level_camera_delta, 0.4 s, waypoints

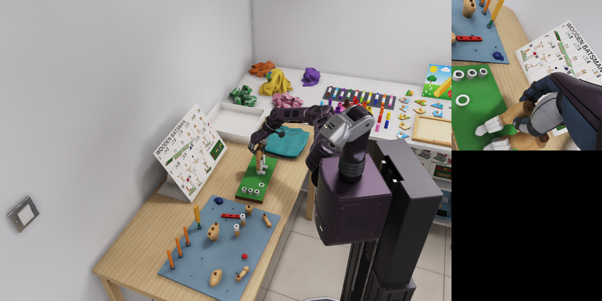R 60 1174 1407, -2 100 3, -98 -1 -18, 22, tips 13 22 104, 20 57 105, 6 57 105, -9 36 47, -18 35 43. Base. Camera 1335, -5 63 77, 100 8 0

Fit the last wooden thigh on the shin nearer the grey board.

R500506500500500500485t501506499i499497499m500497499r500500500l501499501 B500500500
